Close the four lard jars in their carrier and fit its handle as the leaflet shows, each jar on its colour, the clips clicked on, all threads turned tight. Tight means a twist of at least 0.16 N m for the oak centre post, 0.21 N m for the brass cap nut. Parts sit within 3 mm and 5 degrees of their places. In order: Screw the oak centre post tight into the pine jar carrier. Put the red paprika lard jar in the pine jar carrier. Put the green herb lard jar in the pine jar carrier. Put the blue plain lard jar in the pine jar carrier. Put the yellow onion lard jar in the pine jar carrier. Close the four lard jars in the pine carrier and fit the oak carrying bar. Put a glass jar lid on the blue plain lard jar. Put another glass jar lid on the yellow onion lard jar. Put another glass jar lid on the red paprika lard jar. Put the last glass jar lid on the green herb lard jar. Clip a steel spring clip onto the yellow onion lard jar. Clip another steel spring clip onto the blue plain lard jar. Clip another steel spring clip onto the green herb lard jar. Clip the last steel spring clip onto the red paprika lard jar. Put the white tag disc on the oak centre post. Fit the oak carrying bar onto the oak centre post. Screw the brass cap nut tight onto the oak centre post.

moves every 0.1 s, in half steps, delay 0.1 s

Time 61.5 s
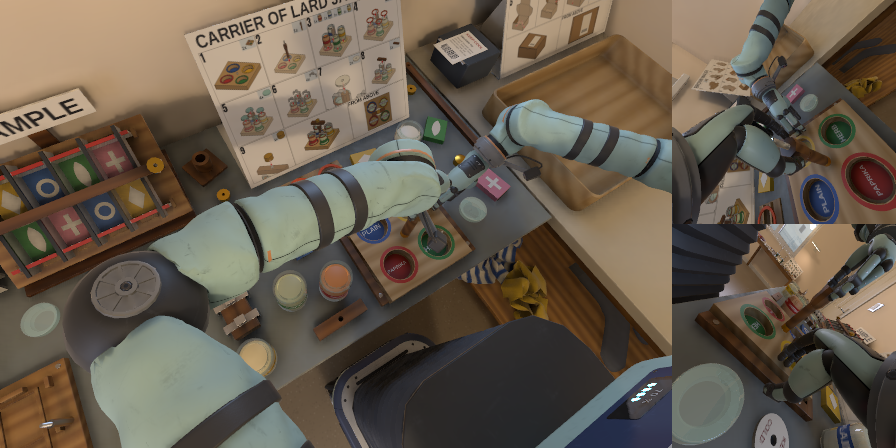C566 R563655335481597489417478450036t513515604i517564605m504564605e651605319 L541628317498600499434498425020t515483604i514439605m505462553e467565260

L504496495502400499500
L503496498503408501500
L504496500504426502500
L504496500505452504500
L502498499502480503500m500501500
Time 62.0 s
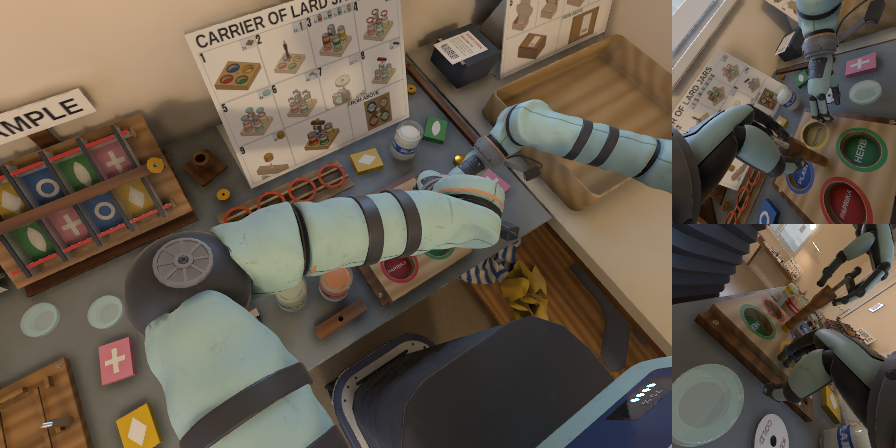C566 R563655335481598489417478450035t513515604i517564605m503563605e651605319 L541628317501600500508499400020t515483604i514439605m505462553e474567266

Rm499502501 L502498499
Rm499502501
Lt498500500i499499500m500501502
Rm499503502 Lt498496500i499503500m500501509
L502498499502502503500
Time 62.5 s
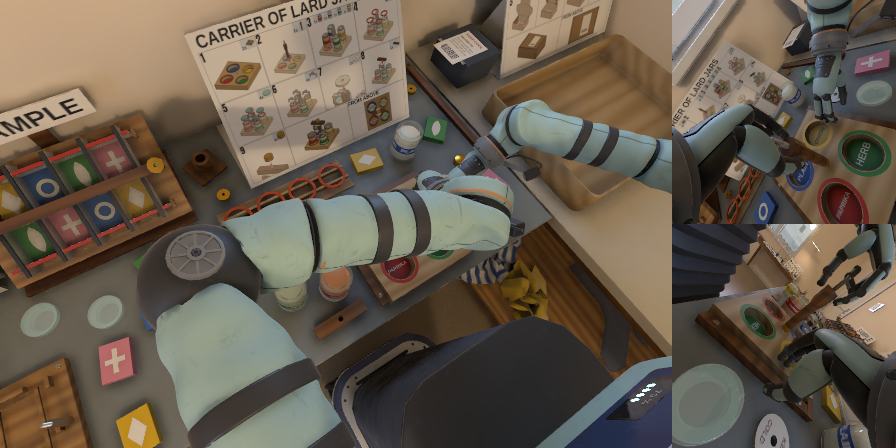C566 R563656335481598489416478450036t513515604i517564605m503563605e651605319 L541628317500600500513500401019t514483604i513439605m505463555e476567267

L500498500502504503500t499496500i499504500
R500508500 L501498502499506503500t500496500i500499500
L501498502499506503500t500499500i500502500
L500500500501508502500t501496499i501507499m500500499
L500500500501522502500t501492498i501511498m500500497
